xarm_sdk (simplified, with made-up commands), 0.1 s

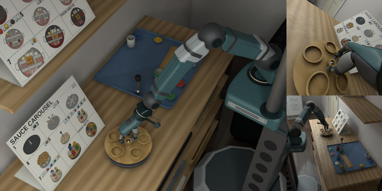R 398 531 71, 0 -1 -100, 55 83 -1, 15, tips 15 26 124, 15 68 125, 7 45 63. Base. Camera -294 1330 1473, 42 -55 -73, -79 -61 0
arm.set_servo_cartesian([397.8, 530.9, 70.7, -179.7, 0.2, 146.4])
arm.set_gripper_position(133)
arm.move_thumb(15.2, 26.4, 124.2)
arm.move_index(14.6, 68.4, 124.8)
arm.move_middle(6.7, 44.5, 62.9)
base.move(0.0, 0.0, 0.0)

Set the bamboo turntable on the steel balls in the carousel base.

arm.set_servo_cartesian([397.4, 530.8, 65.5, -179.7, 0.2, 146.4])
arm.set_gripper_position(4)
arm.move_thumb(16.7, 51.2, 116.1)
arm.move_index(19.0, 44.6, 116.7)
arm.move_middle(6.7, 44.6, 62.8)
base.move(0.3, 0.0, 0.0)
